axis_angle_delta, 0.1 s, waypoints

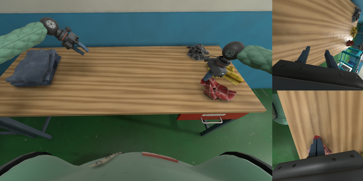R 619 -444 941, 0 16 -99, 100 4 1, 2. L 786 342 1022, 3 -61 -79, -21 -78 59, 51. Base. Head 0 54. Camera 134 -1 1496, 58 0 -82, 0 -100 0

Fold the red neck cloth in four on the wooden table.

right position: 1.6 5.0 8.6; rotation: 0.88 0.45 0.18 0.6; gripper: 0.0
left position: -1.1 -1.7 -0.2; rotation: -0.41 -0.64 -0.64 14.5
base: 0.0 0.0 0.0
head: 0.1 0.0
